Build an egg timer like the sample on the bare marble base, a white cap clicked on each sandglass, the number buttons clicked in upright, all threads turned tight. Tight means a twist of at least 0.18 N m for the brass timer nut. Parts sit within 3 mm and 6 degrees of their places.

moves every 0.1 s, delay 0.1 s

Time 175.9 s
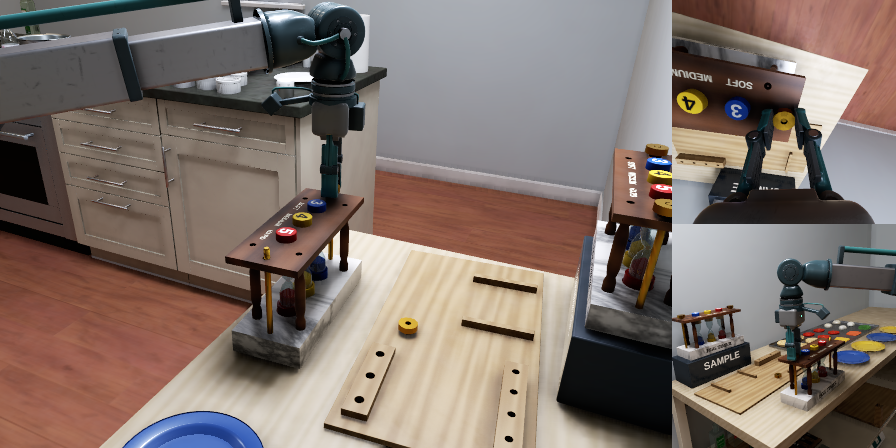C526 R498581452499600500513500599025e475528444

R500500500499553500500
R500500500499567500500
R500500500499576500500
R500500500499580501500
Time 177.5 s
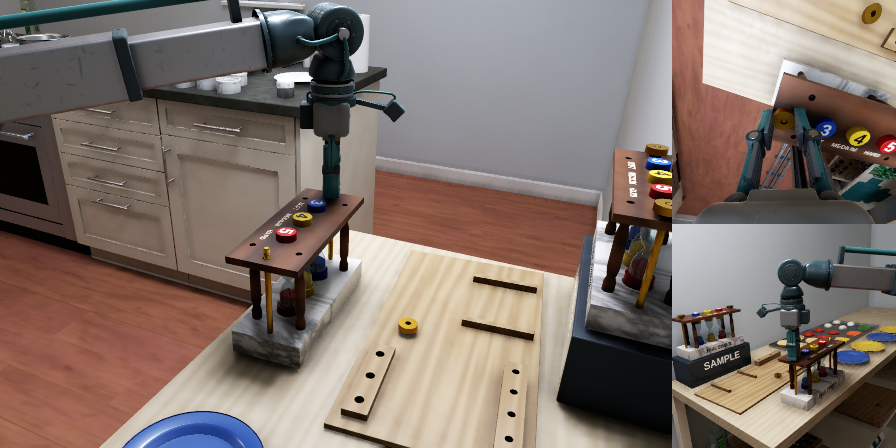C526 R498581452500600500488500401025e475528444

R499500500500582501500
R499500500500582501500
R499500500500582501500
R499500500500582501500
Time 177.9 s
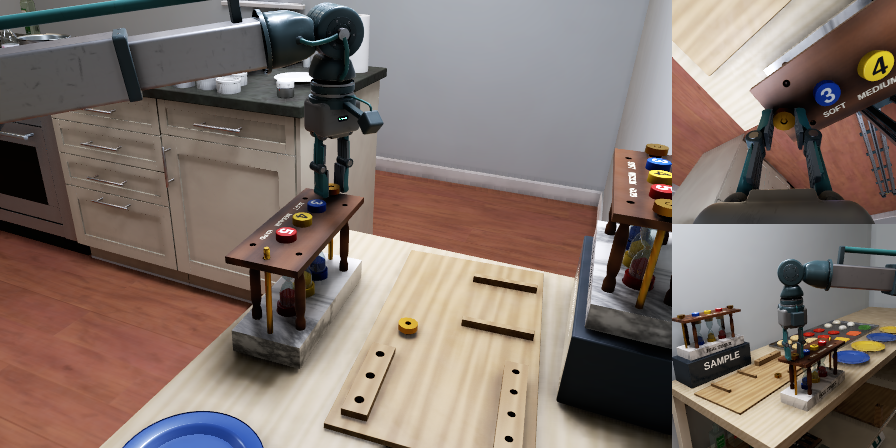C526 R498581452500600500415500448025e475528444

R499500500500582501500
R499500500500580501500
R500500500500573501500
R500500500500562501500
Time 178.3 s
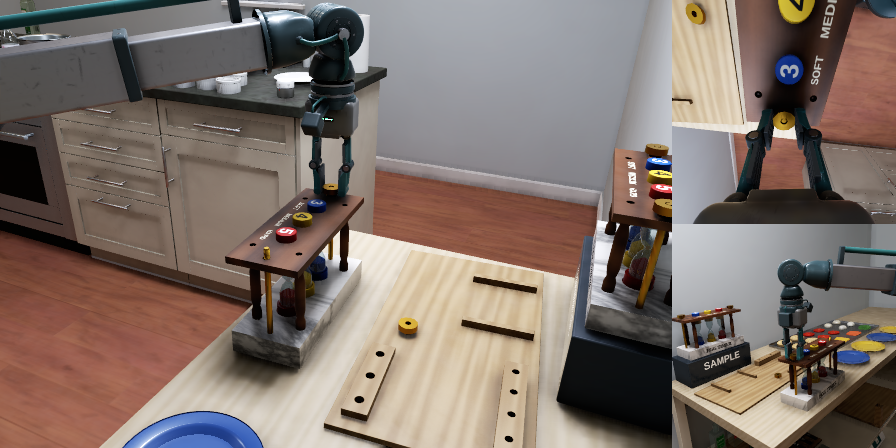C526 R498582452500600500406500534025e475528444

R500500500500542501500
hold
hold
hold
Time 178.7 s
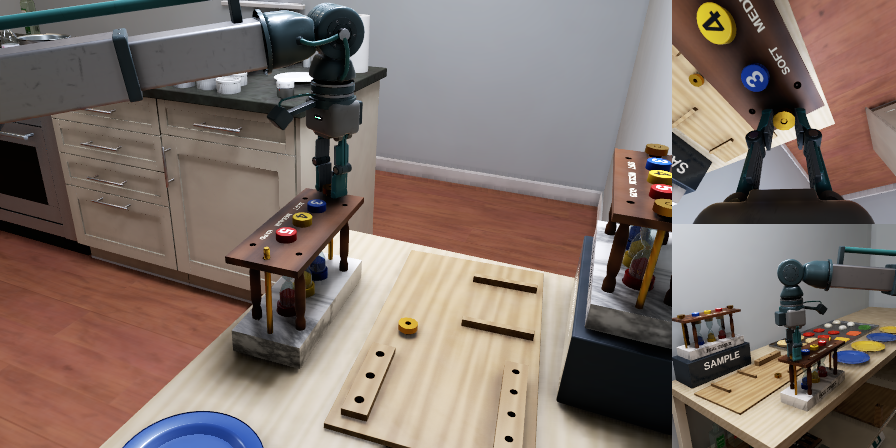C526 R498582452499600500437500578025e475528444

hold
hold
R500500500500500500510
hold
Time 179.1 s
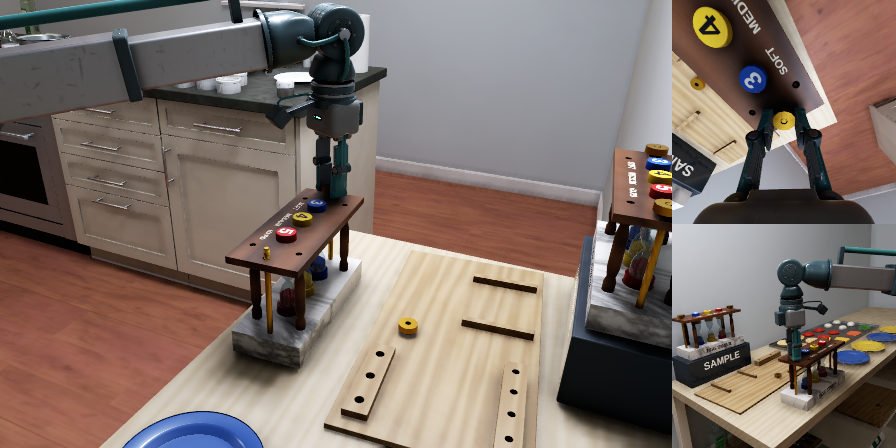C526 R498582452499600500439500579025e475528444

hold
hold
R500500500501498500500
R500500500501484500500
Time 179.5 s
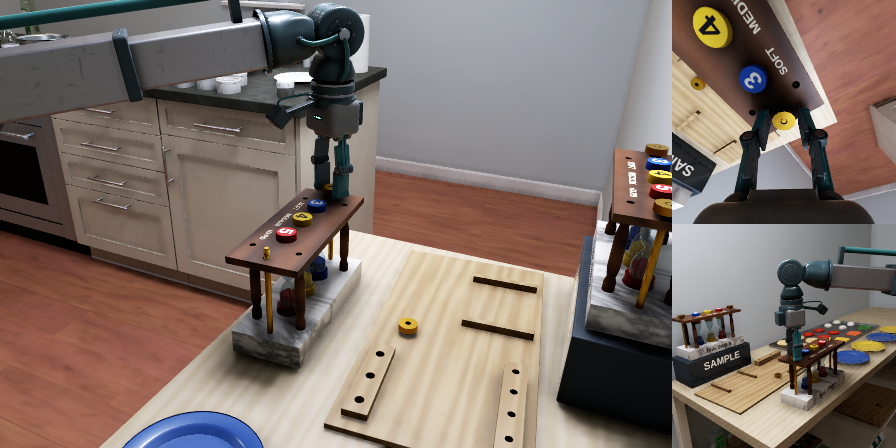C526 R498582452499600500439500579035e475528444

R500500500500467500500
R500500500500447500500
R500500500500433500500
R500500500500425500500
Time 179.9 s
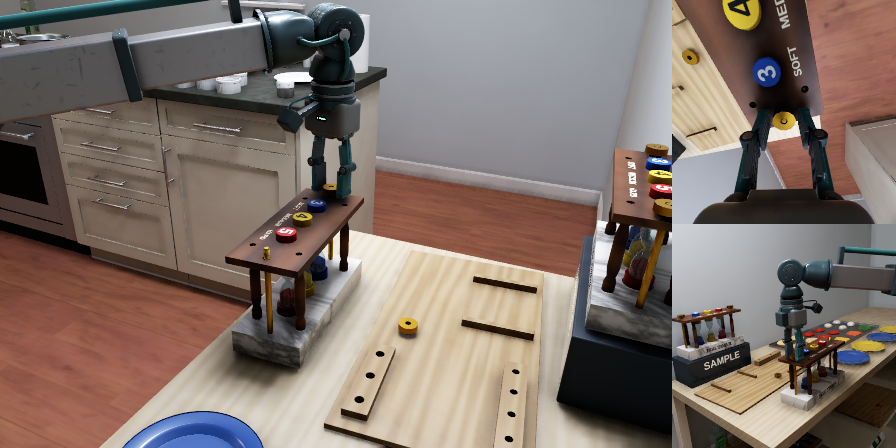C526 R498582452499600500414499551035e475528444

R500500500501421500500
R500500500501419500500
R500500500501418500500
R500500500500418499500
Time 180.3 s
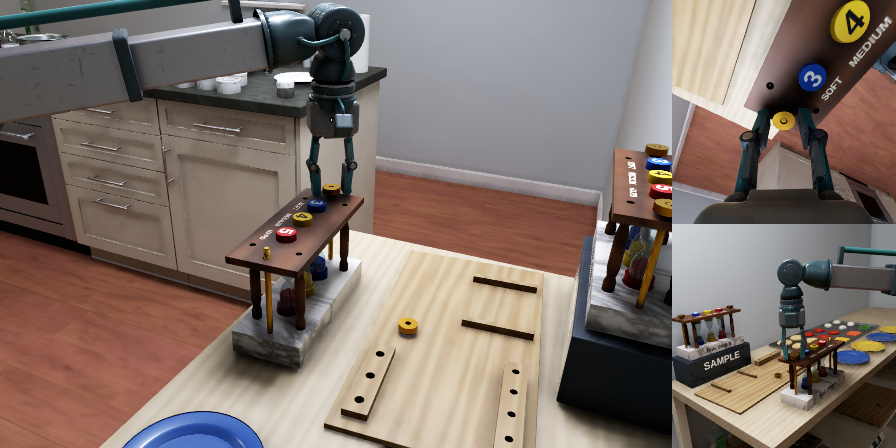C526 R498582452499600501405499468035e475528444

R500500500500418499500
R500500500500418500500
R500500500500418500500
R500500500500419500500
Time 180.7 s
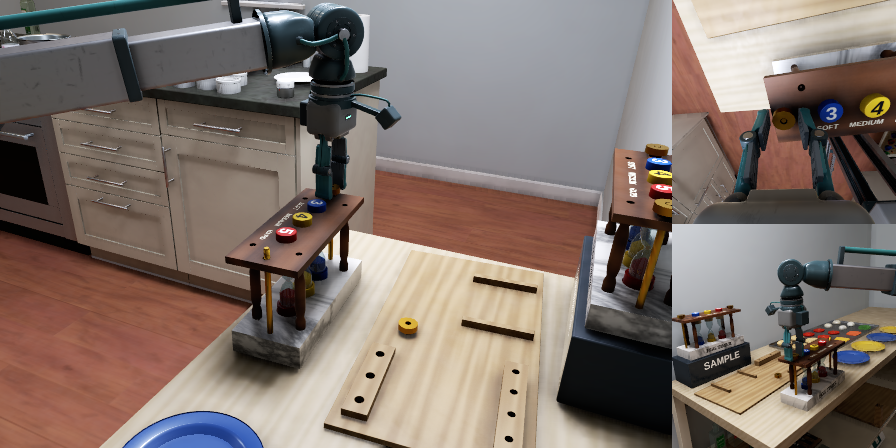C526 R498582452499600500466500406035e475528444

R500500500501419500500
R500500500501419500500
R500500500501418500500
R500500500500418500500
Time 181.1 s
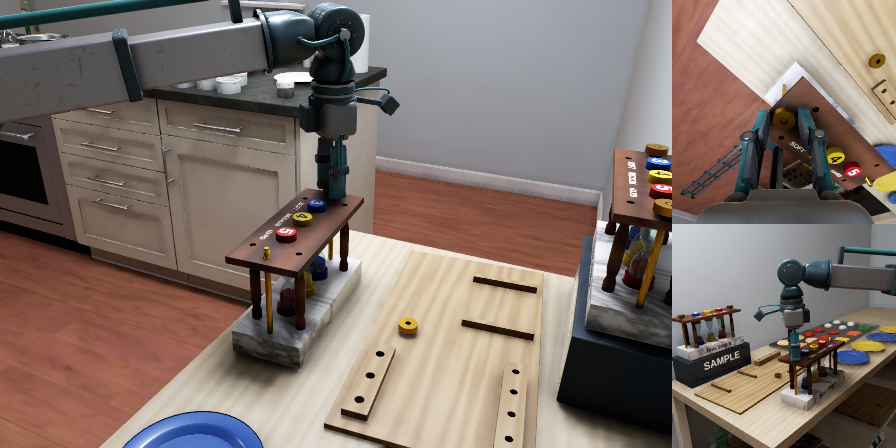C526 R498582452499600501551501414035e475528444

R500500500500418499500
R500500500500418499500
R500500500501418500500
R500500500501418500500
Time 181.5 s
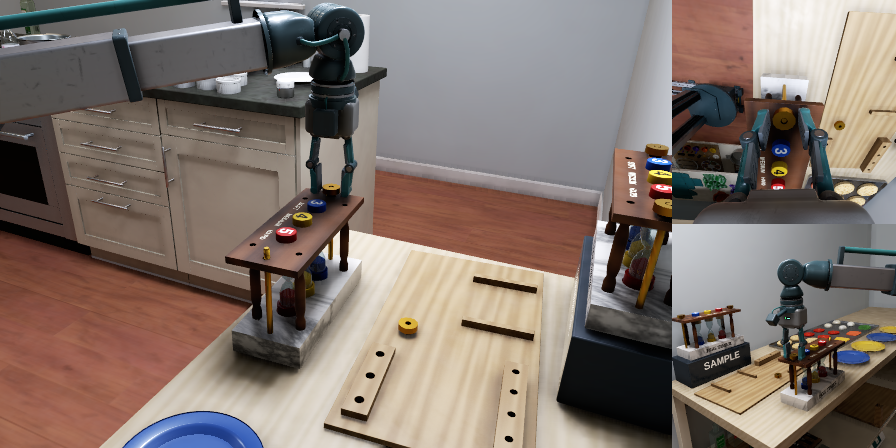C526 R498582452499600500599501487035e475528444

R500500500500419500500
R500500500500419499500
R500500500500420499500
R500500500501427500500
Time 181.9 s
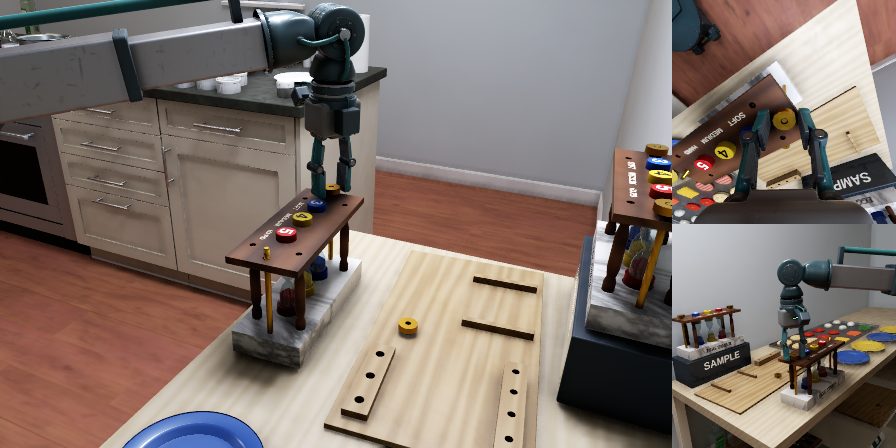C526 R498582452499600500573500569035e475528444

R500500500501438500481
R500500500500458500500
R500500500500477500500
hold
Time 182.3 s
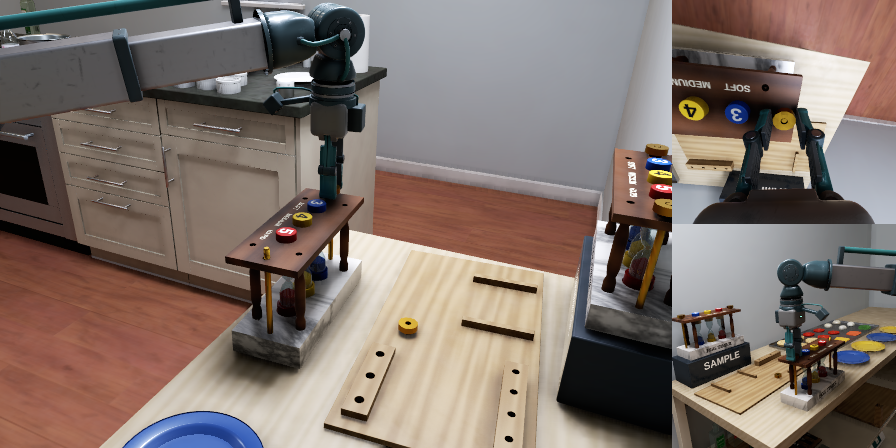C526 R498582452499600500518500598026e475528444

hold
hold
R500500500500502500500
R500500500500516500500
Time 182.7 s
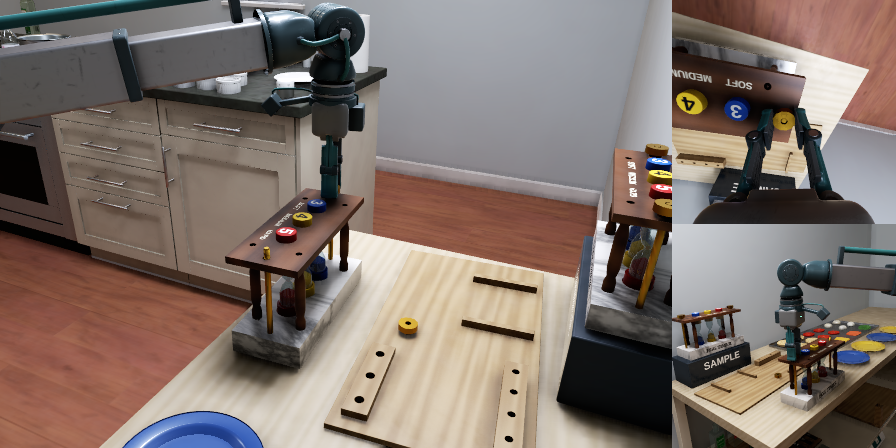C526 R498582452499600500513500599025e475528444

R500500500500533500500
R500500500500553500500
R500500500500567500500
R500500500499576500500
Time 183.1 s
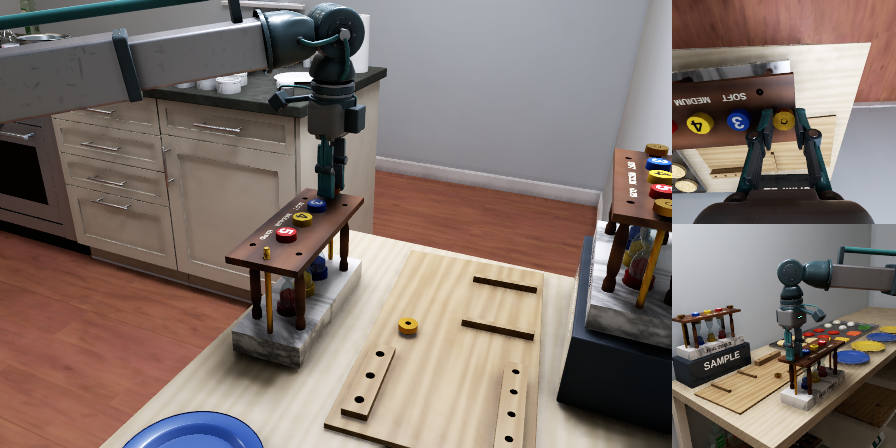C526 R498582452499600501548500588025e475528444

R500500500499580501500
R500500500499581501500
R500500500499582501500
R500500500499582501500
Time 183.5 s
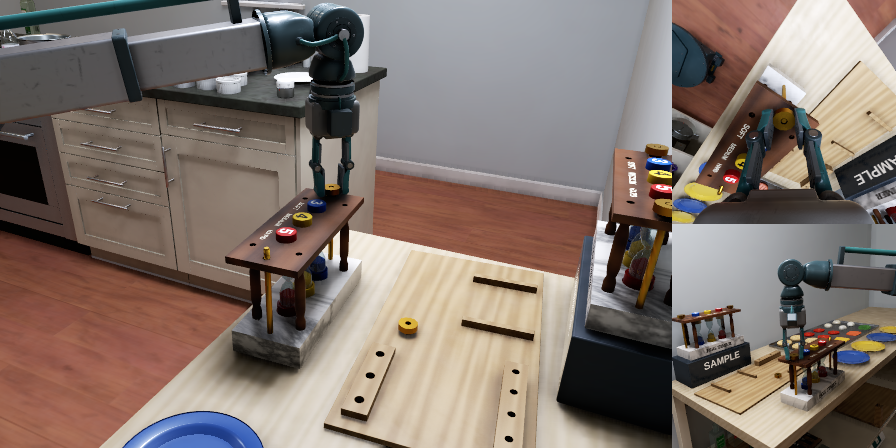C526 R498582452500600501598500520025e475528444

R499500500500582501500
R499500500500582501500
R499500500500581501500
R499500500500581501500
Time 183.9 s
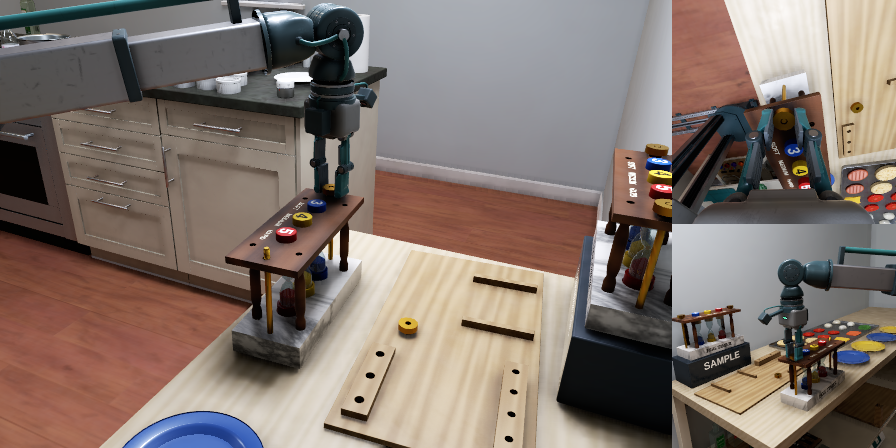C526 R498582452500600500577500436025e475528444

R499500500500582501500
R499501500500582501500
R499501500500582501500
R499501500500582501500
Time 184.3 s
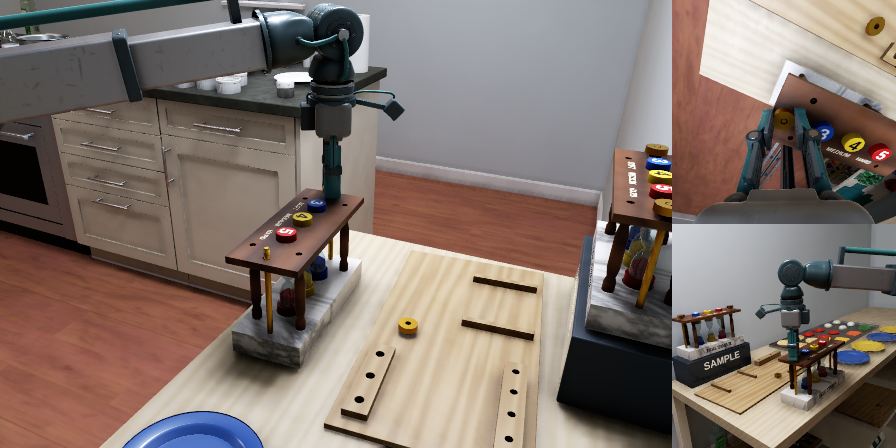C526 R498582452500600500499500400025e475528444

R499501500500582501500
R499501500500582501500
R499501500500582501500
R499500500500582501500
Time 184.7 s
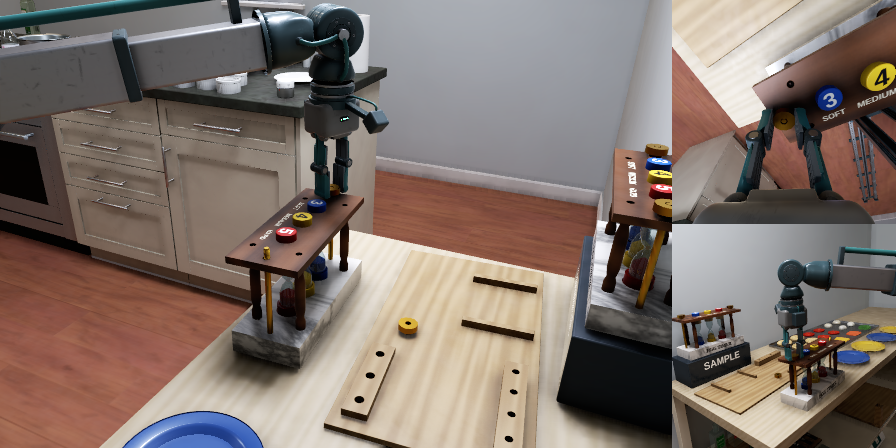C526 R498582452500600500421500439025e475528444

R499500500500581501500
R499500500500581501500
R499500500500580501500
R500500500500573501500
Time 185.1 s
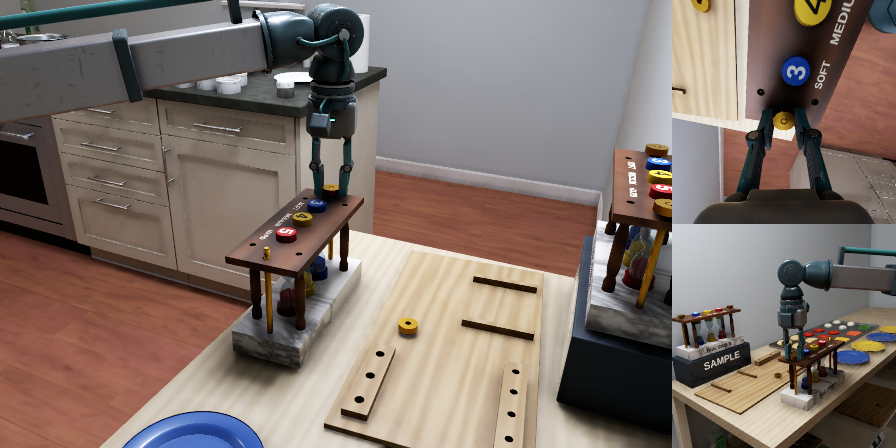C526 R498582452500600500403500523025e475528444

R500500500500562501500
R500500500500542500500
hold
R500500500501510500500
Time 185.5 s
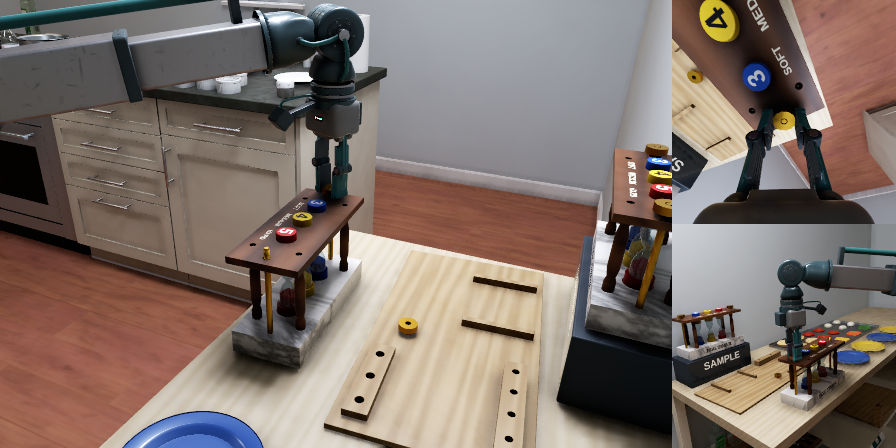C526 R498582452500600500435500576025e475528444

hold
hold
hold
R500500500500500500510
hold
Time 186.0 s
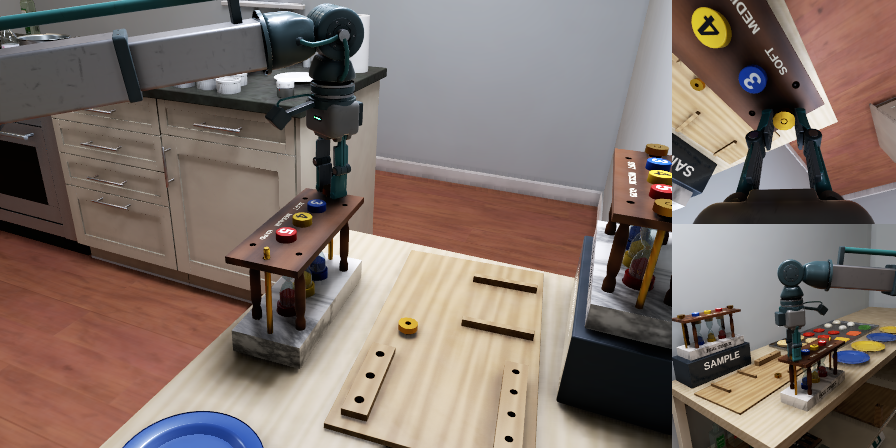C526 R498582452500600500439500579025e475528444

hold
hold
R500500500501497500500
R500500500501484500500
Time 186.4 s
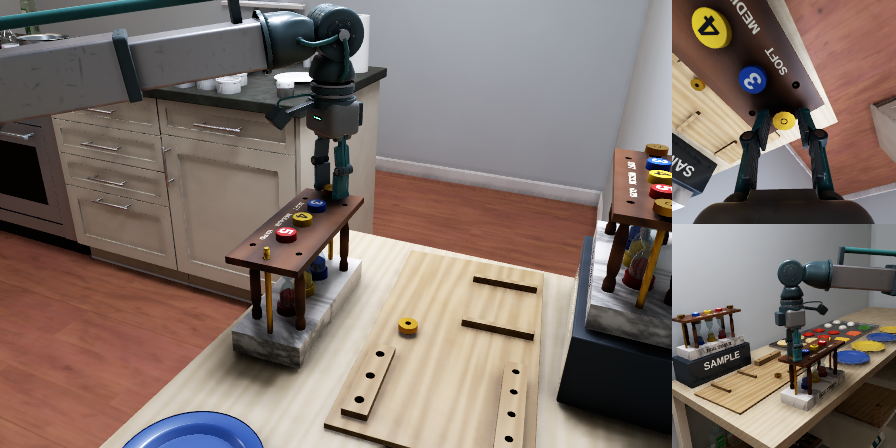C526 R498582452500600500439500579036e475528444

R500500500500467500500
R500500500500448500500
R500500500500433500500
R500500500500425500500
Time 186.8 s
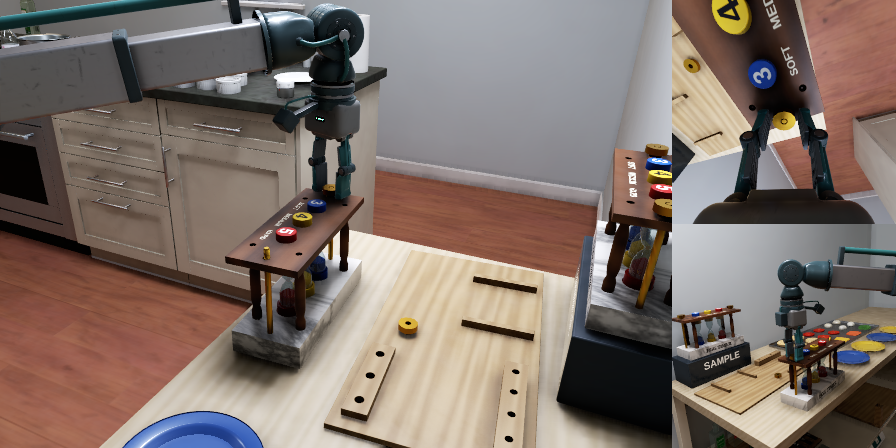C526 R498582452500600500419500559035e475528444

R500500500501421500500
R500500500501419500500
R500500500501419500500
R500500500500419500500
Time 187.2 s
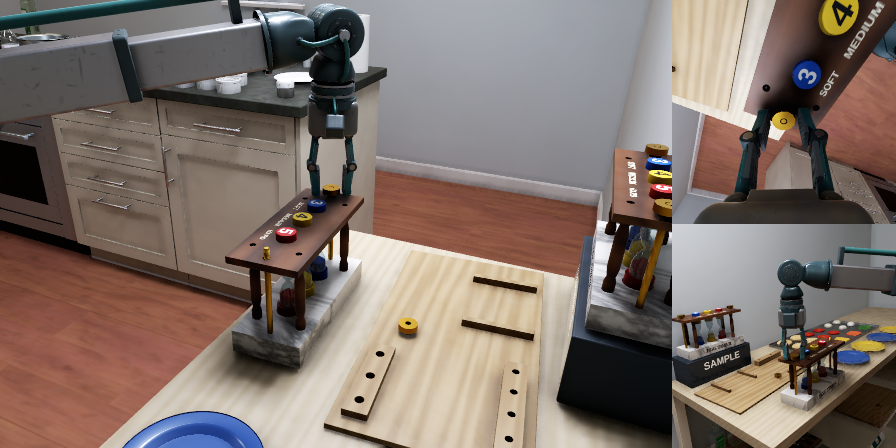C526 R498582452499600501402499480035e475528444

R500500500500420499500
R500500500500427499500
R500500500500438500481
R500500500500458500500
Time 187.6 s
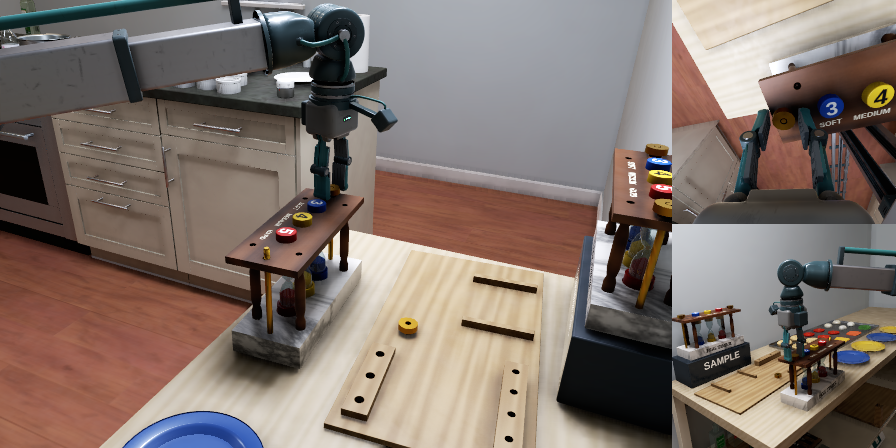C526 R498582452499600500452500412035e475528444

hold
hold
hold
hold
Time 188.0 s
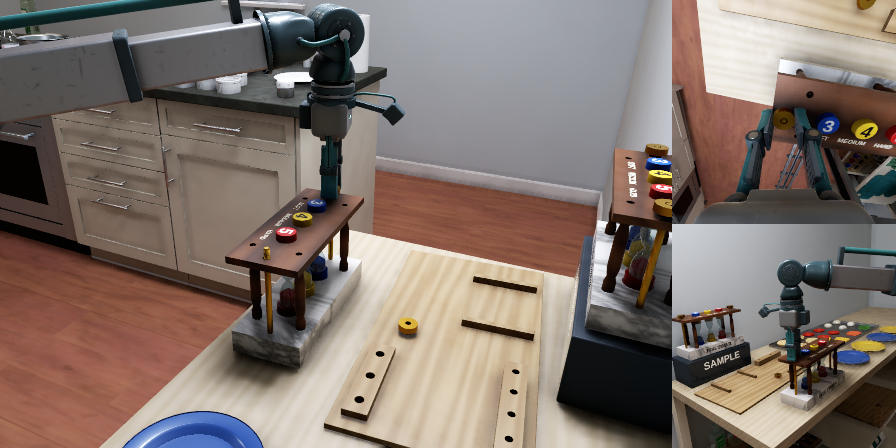C526 R498582452499600500487500401026e475528444

R500500500500503500500
R500501500500516500500
R500501500500533500500
R500501500500552500500
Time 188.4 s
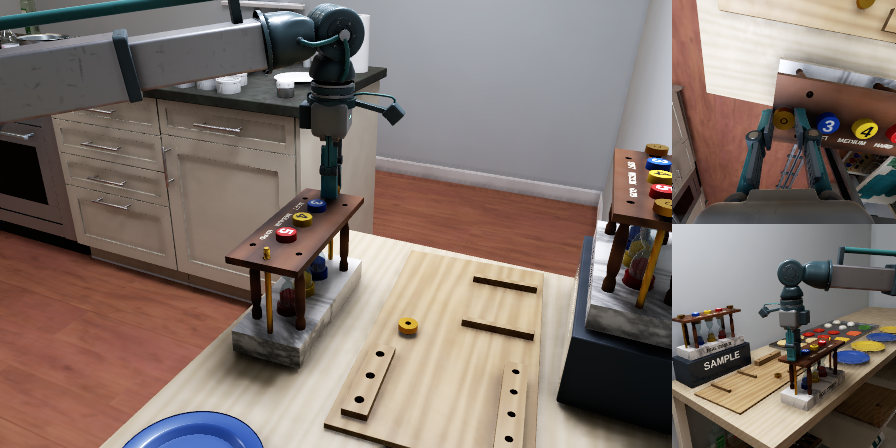C526 R498582452499600500483500401025e475528444

R500501500500566500500
R500501500500574500500
R500501500500578501500
R500501500500579501500
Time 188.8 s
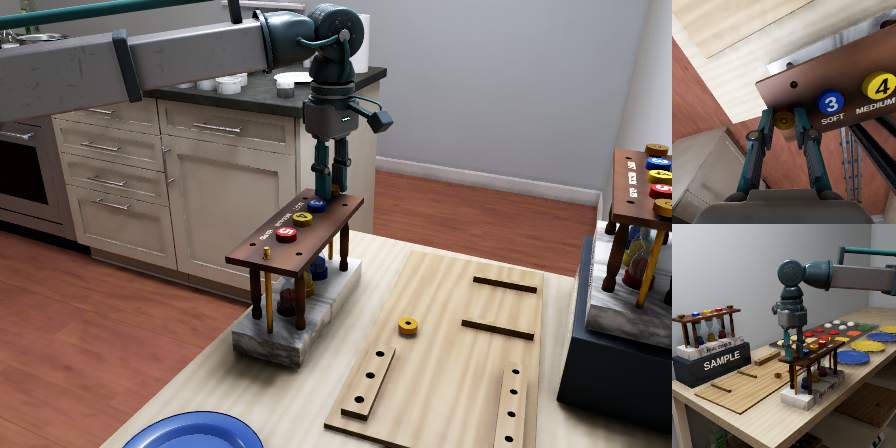C526 R498582452500600500428500431025e475528444

R500501500500580501500
R500501500500580501500
R499501500500579501500
R499501500500572501500
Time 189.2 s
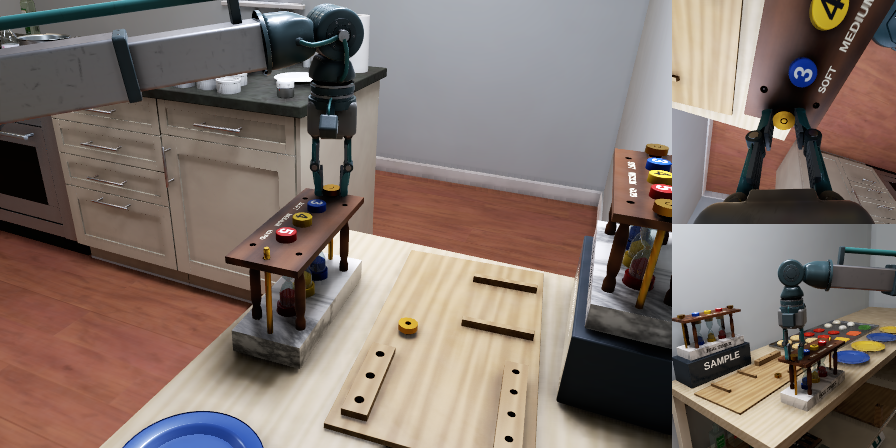C526 R498582452500600501401500510025e475528444

R499501500500561501500
R499501500500541501500
hold
R499501500500509501500
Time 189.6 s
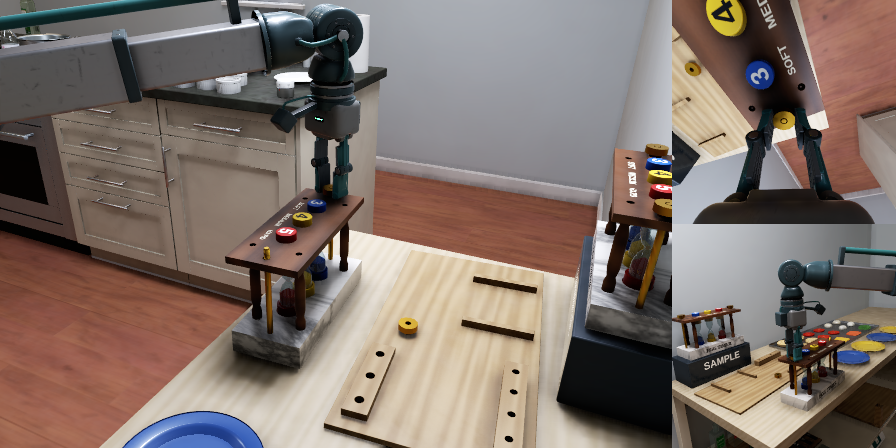C526 R498582452500600500431500572025e475528444

hold
hold
hold
R499501500500500501510
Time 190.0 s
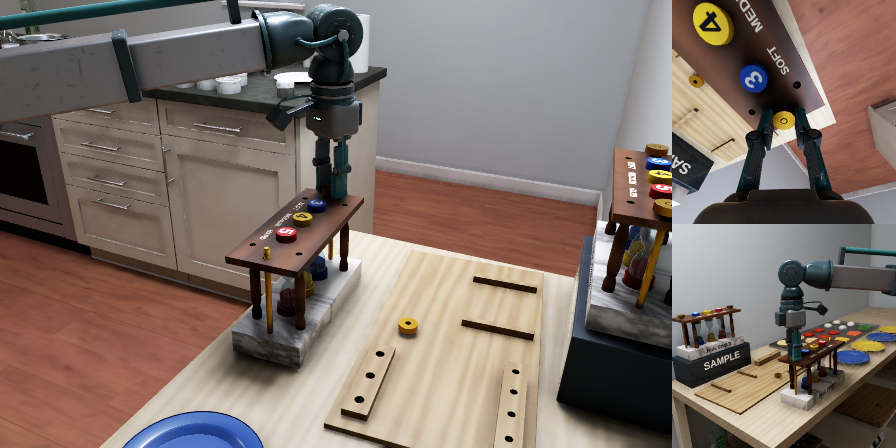C526 R498582452500600500437500578025e475528444

hold
hold
R500500500
R501498500
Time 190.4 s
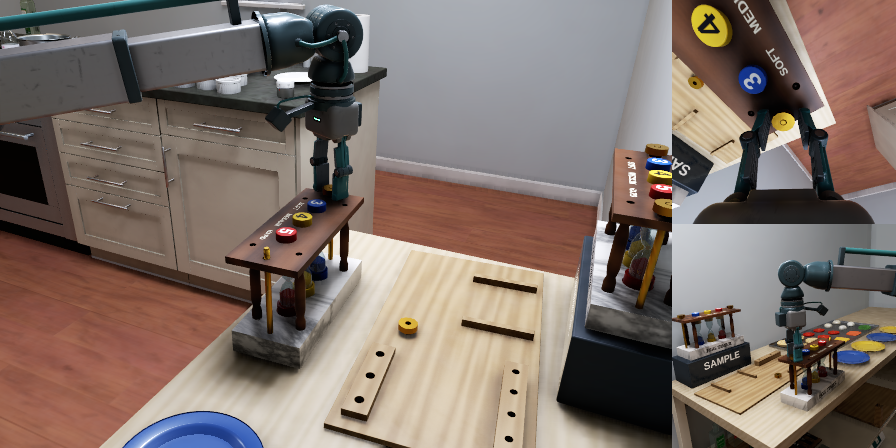C526 R498582452500600500437500578035e475528444

R501492500
R501485499499499500500
R501476498499495500500
R503471495500487500500
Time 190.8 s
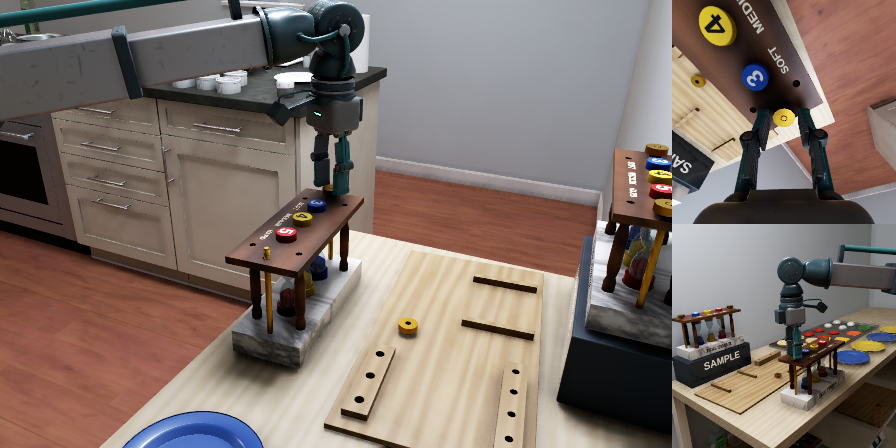C526 R498579452499600500436500577035e475527444

R508476488500472500500
R513486481500456500500
R517495476500444500500
R519498474500438500503
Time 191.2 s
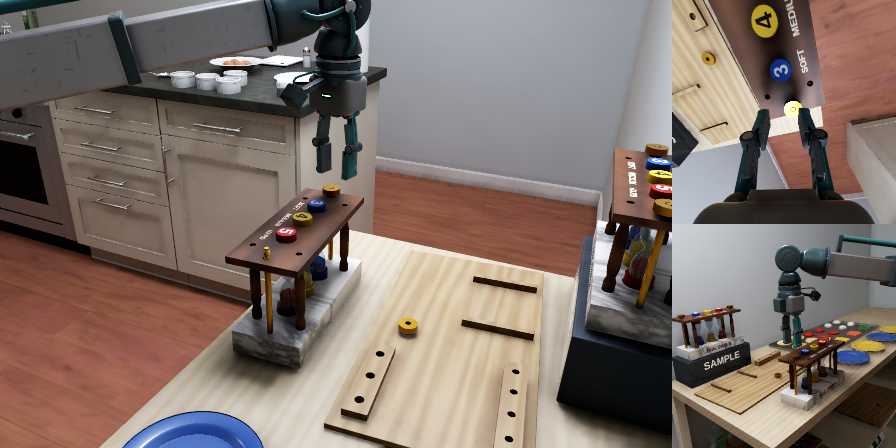C526 R501573449500600500415500553035e477520442

R519499473500435500500
R519500473500434500505
R520500472500433500500
R520501472500433500500
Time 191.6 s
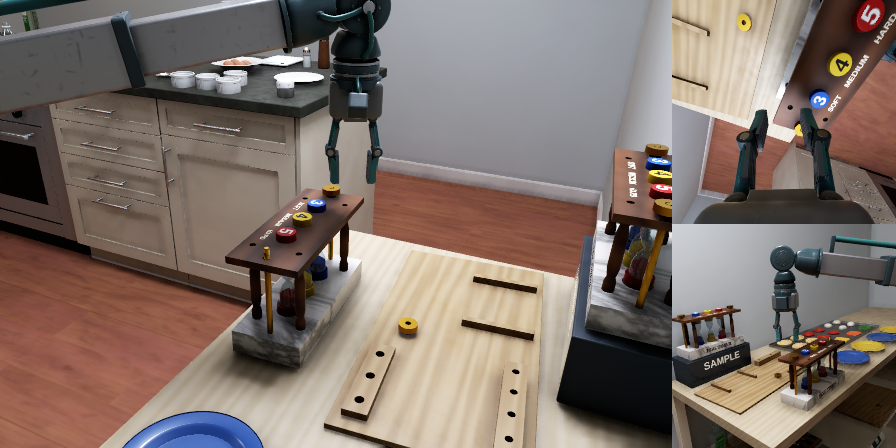C526 R507572440500600500401500486040e483520435

R520502472500433500500
R519505472500434500500
R519515472500434500500
R519527472500434500500
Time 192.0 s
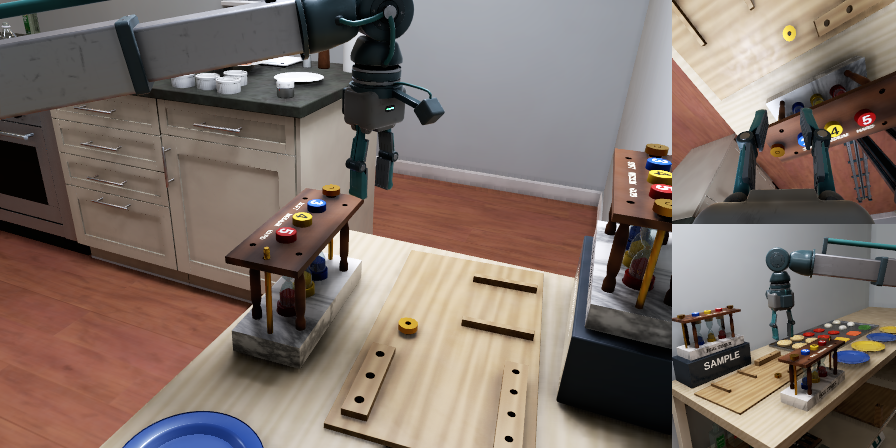C526 R514573431500600500436500423040e489520427

R519543473500434500500
R519555473500435500500
R519563474500437499500
R518566475500438499500
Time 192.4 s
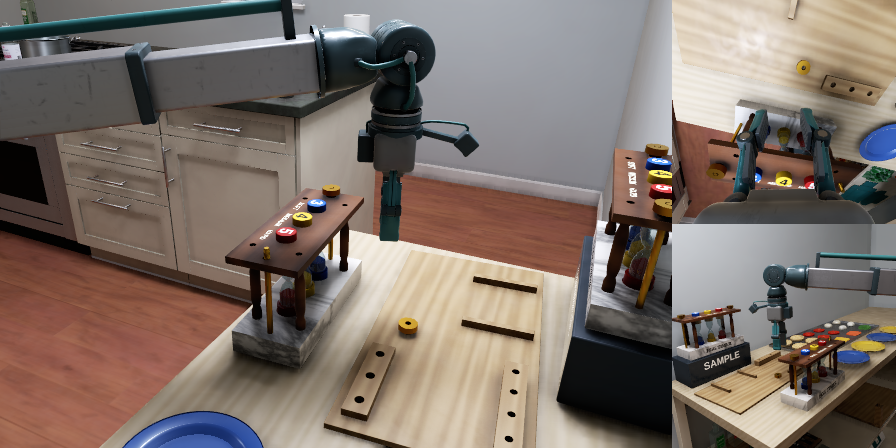C526 R520587423499600500502500400040e495530419

R516565476500442500500
R514559478500448500500
R511546483500459500500
R508532488500471499500
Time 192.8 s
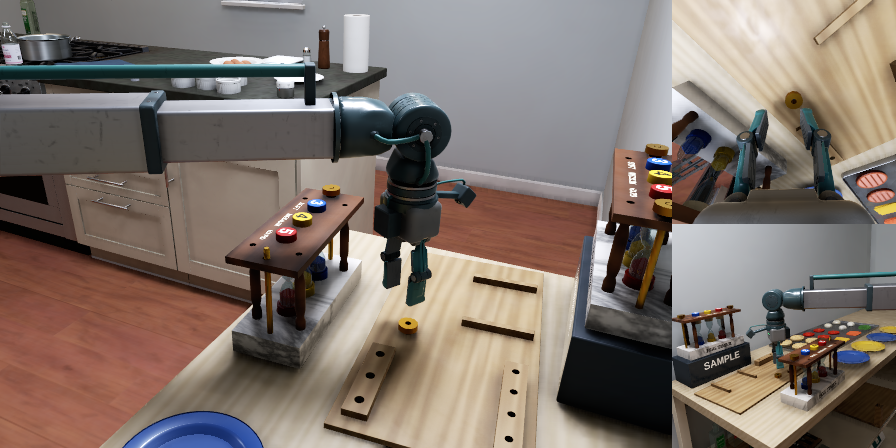C526 R525607415500600500560501420040e500548413

R504518493499483499500
R502509497
hold
hold
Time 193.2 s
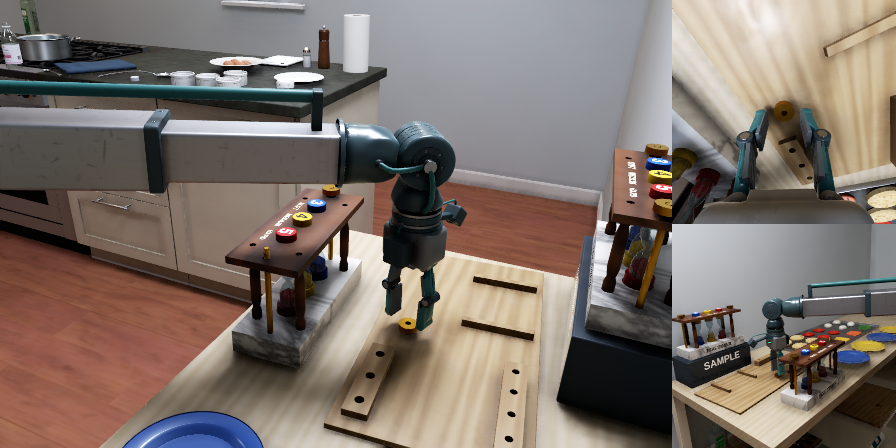C526 R527613413500600500574500433040e502555410

hold
R500504501
R500507501
R501510501
R501510501
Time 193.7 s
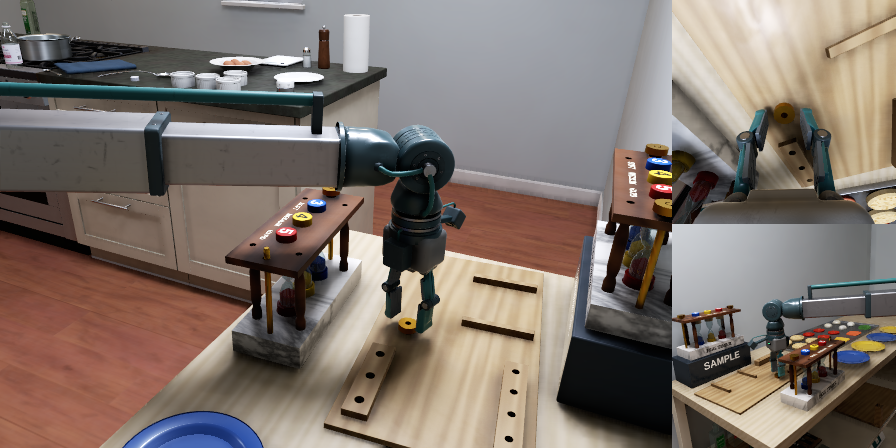C526 R527615413500600500575500433040e502556410

R501508500
R500505500500500500476
hold
hold
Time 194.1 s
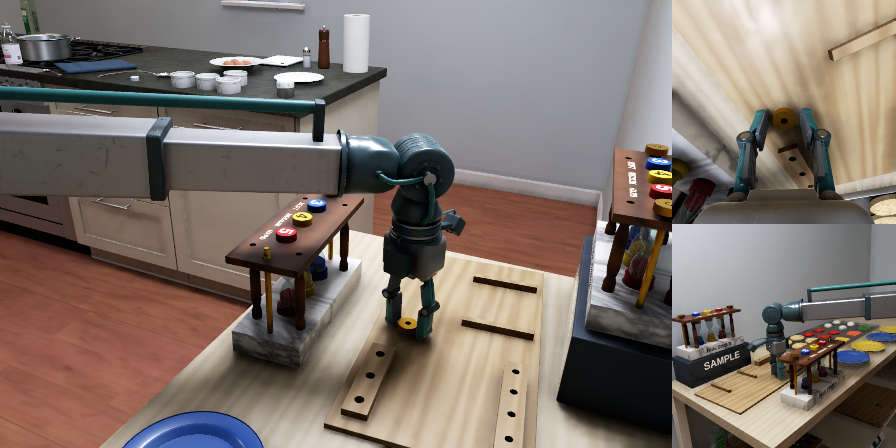C526 R527617413500600500575500433041e502559411

hold
hold
hold
hold
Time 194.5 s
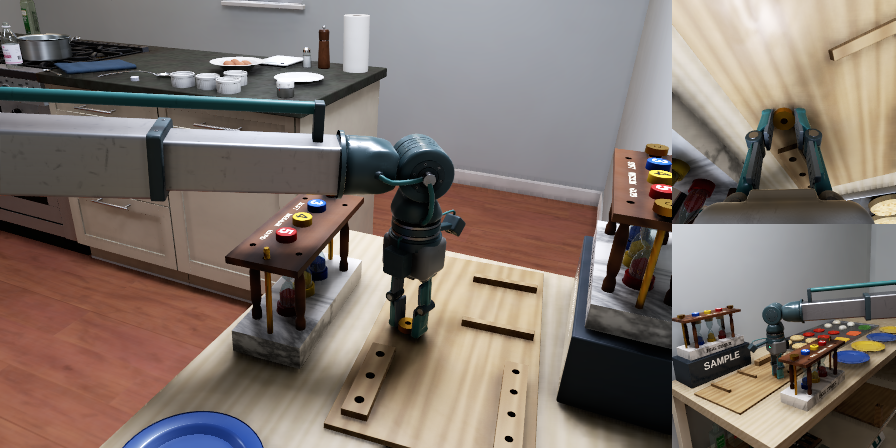C526 R527617413500600500575500433026e502559411

hold
R500499500
R500493500
R499485500500499500500
R495469499500494500500
R490454498500488500500
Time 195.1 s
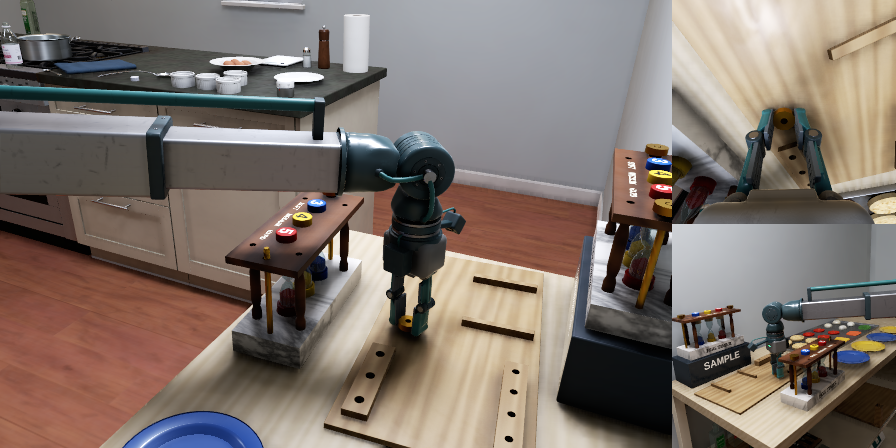C526 R527615413500600500575500434025e502557411

R481442495500477501500
R474437494500468501500
R466436492500459501500
R461437491500452500500
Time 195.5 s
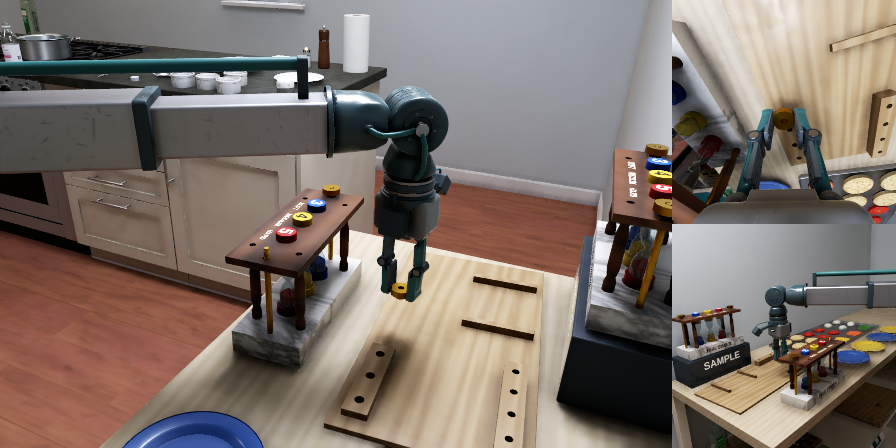C526 R522599412500600500587500450025e497543409

R457441490500447500500
R454445489500443500500
R451456489500439500500
R449467488500437501500
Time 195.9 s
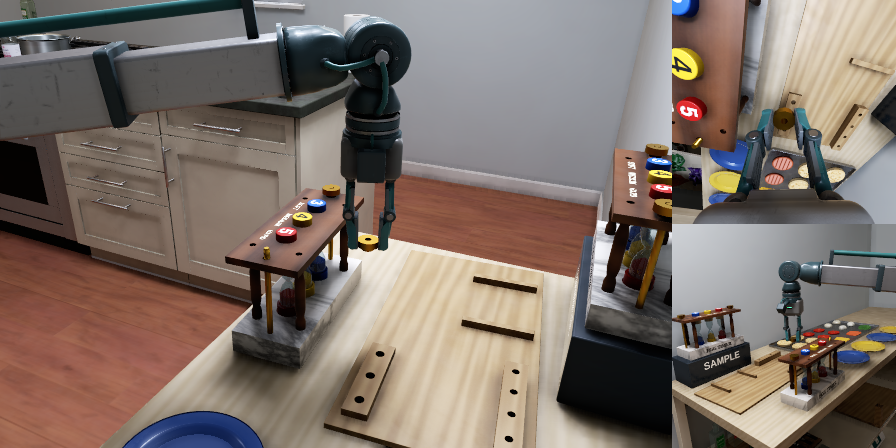C526 R509580409500600500600500503025e484526406

R448481488500435501500
R449491488500436500500
R451502488500438500500
R455509489500443500500
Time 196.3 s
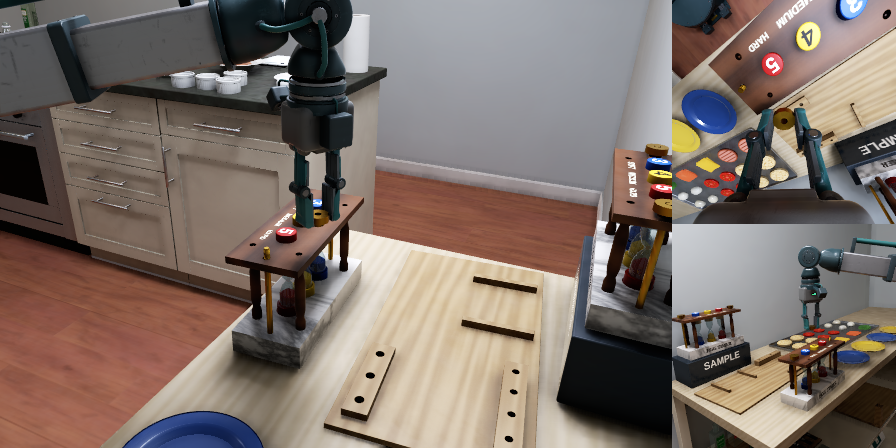C526 R493571405500600500575500566025e469519403

R465514492500455500500
R476515495500469500500
R487512497
hold
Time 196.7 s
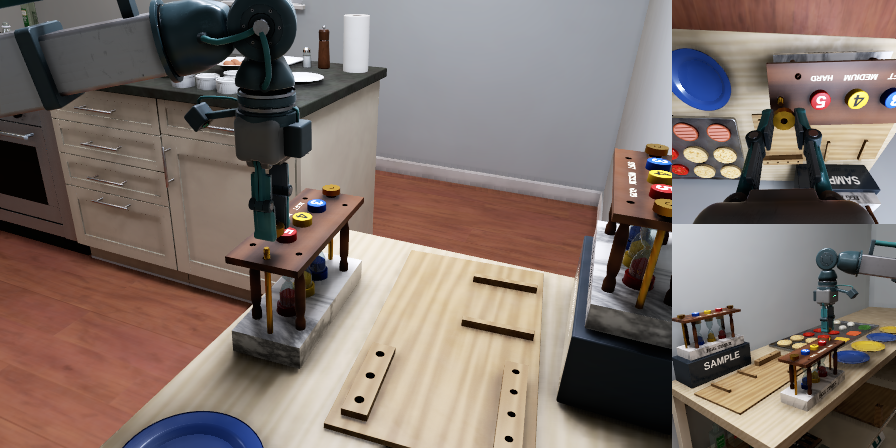C526 R481575402500600500530500595025e456523400

hold
R500500500
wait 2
R500501500499500501500
R500503500
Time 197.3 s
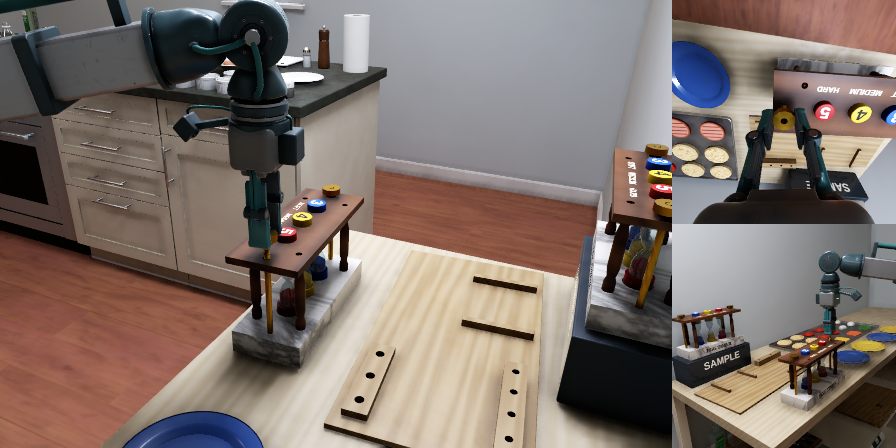C526 R479577401500600500524500597025e455524399

R500505501
R500506501
R500507500
R500507500
